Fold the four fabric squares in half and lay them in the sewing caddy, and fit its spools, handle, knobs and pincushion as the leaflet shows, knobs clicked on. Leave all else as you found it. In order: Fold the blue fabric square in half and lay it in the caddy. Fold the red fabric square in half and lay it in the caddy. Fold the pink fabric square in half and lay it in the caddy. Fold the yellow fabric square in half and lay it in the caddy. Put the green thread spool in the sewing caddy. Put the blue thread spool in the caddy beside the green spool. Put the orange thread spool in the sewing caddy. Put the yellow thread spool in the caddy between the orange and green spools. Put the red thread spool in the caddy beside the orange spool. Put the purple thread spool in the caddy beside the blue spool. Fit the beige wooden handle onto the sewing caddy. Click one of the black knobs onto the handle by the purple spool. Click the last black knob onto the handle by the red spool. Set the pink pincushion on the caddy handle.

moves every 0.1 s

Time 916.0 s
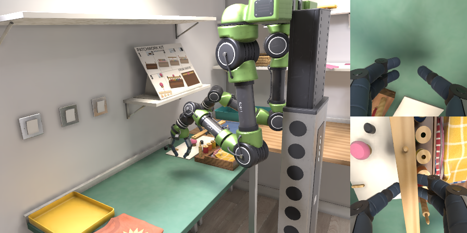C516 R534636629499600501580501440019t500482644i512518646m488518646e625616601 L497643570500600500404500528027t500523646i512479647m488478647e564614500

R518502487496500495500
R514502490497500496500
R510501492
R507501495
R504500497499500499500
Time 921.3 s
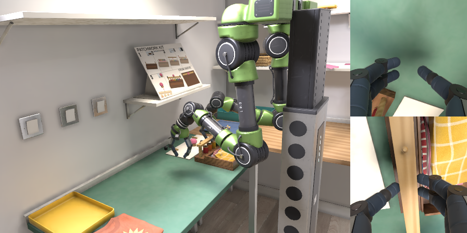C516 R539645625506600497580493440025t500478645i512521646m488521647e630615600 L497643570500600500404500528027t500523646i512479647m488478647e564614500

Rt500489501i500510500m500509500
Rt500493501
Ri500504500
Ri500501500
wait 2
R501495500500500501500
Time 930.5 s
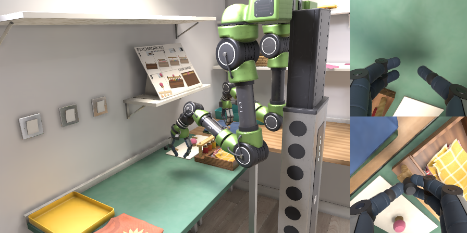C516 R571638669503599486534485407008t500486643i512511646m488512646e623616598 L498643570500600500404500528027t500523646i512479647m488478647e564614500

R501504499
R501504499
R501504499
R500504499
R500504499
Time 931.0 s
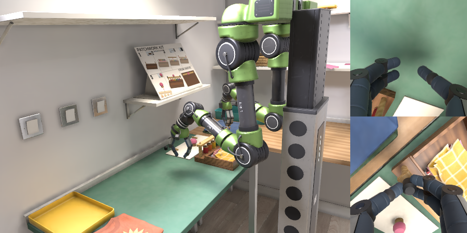C516 R572639669503599486534485407008t500485644i512511645m488511646e624616597 L498643570500600500404499528027t500523646i512479647m488478647e564614500

R500504500
R500504500
R500504500
R500504499
R500499500
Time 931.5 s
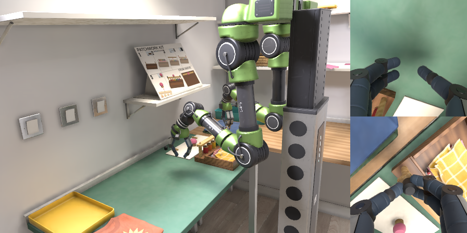C516 R572640669503599486534486407008t500485643i512511645m488511645e624616597 L498643570500600500404499528027t500523646i512479647m488478647e564614500

R500499500
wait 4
R500500499
R500501499
hold
R500502499
R500503499
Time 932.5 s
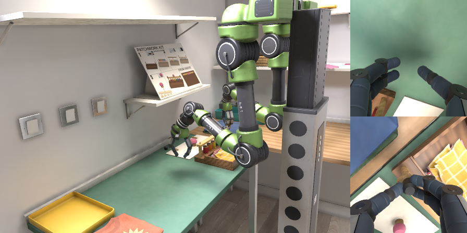C516 R572640669503599486534486407008t500485644i512511645m488511645e624616597 L498643570500600500404499528027t500523646i512479647m488478647e564614500

R500504499
hold
R500505499
hold
R500506499499500500500
R500507499
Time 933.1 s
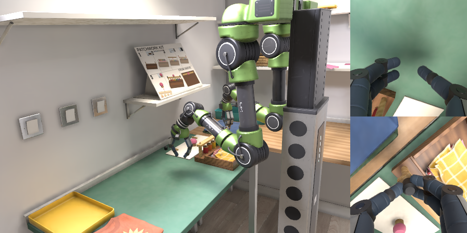C516 R572640669503599486534486407008t500485643i512511645m488511645e624616596 L498643570500600500404499528027t500523646i512479647m488478647e564614500

hold
R500508499
R500509499
Rt500533479i500474486m500473485
R500510499
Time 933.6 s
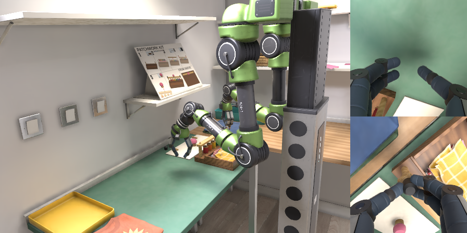C516 R572641669503599486534486407008t500486643i512511645m488511645e624615596 L498643570499600500404499528027t500523646i512479647m488478647e564614500

R500510499
R500510499t500531481
R500511498
hold
R500512498
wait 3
R500509498
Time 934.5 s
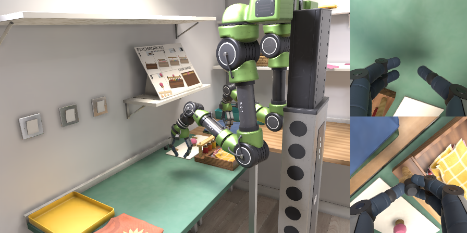C516 R572641669503599486534486407007t500488641i512512645m488513645e624616597 L498643570499600501404499528027t500523646i512479647m488478647e564614500

R500507498
R500505498
R500503498
R500501498
R500500498
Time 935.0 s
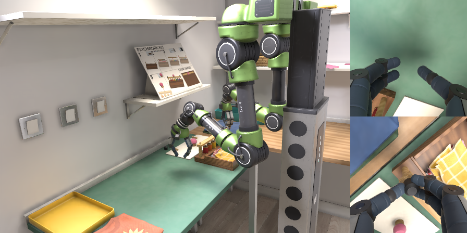C516 R572641669503599485534485407007t500488641i512512645m488513646e624616597 L498643570500600500404499528027t500523646i512479647m488478647e564614500

hold
hold
hold
R500500498
hold
R500499498
hold
R500498498
hold
R500499499
R500499498
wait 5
R501498498
hold
R501497498
hold
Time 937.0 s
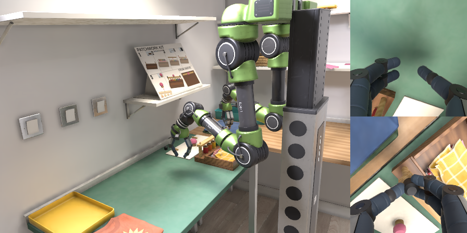C516 R572641669503599485534485407008t500488642i512512645m488513646e624616597 L498643570500600500404500528027t500523646i512479647m488478647e564614500

hold
R501499499
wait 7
Rt500529483i500474487m500472486
Rt500515494i500487495m500486495
Rt500499500i500499500m500499500
Rt500498500i500501500m500501500
Rt500498500i500502500m500503500
Rt500498499i500503499m500504499
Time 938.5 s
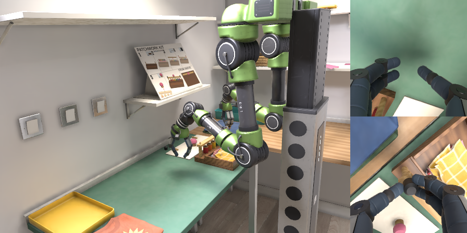C516 R572641669503599485534485407013t500484643i512514646m488515647e624616597 L498643570500600500404500528027t500523646i512479647m488478647e564614500

Rt500490501i500512499m500511499
Rt500485503i500516500m500514500
Rt500488503m500510501
Rt500495502i500506501
Rm500501500
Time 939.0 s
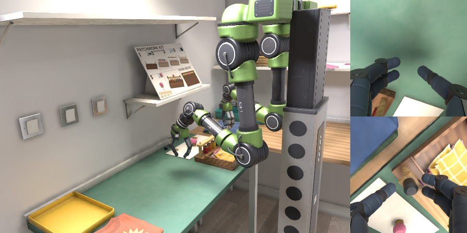C516 R572641669503599485534485407040t500471645i512528646m488528647e624616597 L498643570500600500404500528027t500523646i512479647m488478647e564614500

Ri500499500
Ri500499500
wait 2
R500494499501500500500
R500488498
R500481499502500500500
R500478499503500500500
R497482499505501501500
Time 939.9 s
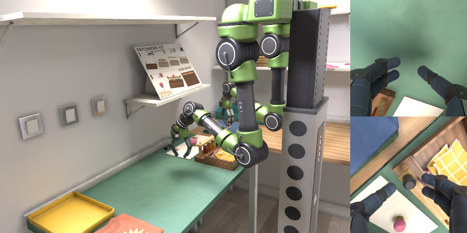C516 R572636669503599487534487407039t500472645i512528646m488528646e623616598 L498643570500600500404500528027t500523646i512479647m488478647e564614500

R492489498506501502500
R482496497507502503500
R472501496507502504500
R462504495507502505500
R457505494507503506500
